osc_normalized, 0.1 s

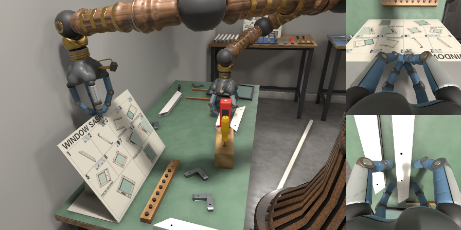R 520 5 30, 0 0 -100, 86 -52 0, 83, tips 0 -52 179, 51 0 179, 0 51 179, -51 0 179. L 732 641 275, -13 -3 -99, -84 54 9, 10, tips 0 15 177, 15 2 177, -2 -14 179, -16 -1 179. Base. Camera 83 1179 653, 48 -75 -46, -85 -52 -6

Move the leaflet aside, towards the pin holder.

[0.001, -0.001, -0.023, 0.000, 0.000, 0.000, 0.15, 0.000, 0.000, 0.000, 0.000, 0.000, 0.000, 0.000, 0.000, 0.000, 0.000, 0.000, 0.000, -0.045, -0.014, 0.068, 0.004, -0.042, -0.004, 0.64, 0.000, 0.042, 0.004, 0.048, 0.000, 0.006, 0.000, -0.045, -0.002, -0.041, 0.006, -0.002, 0.000, 0.000, 0.000]
